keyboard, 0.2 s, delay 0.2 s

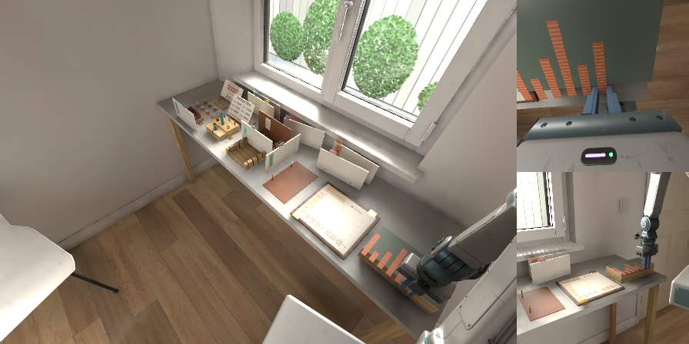R 424 722 203, 0 100 0, 67 0 -74, 14. Base. Camera 1541, 0 74 67, 100 0 0

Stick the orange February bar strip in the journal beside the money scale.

> r2 x2
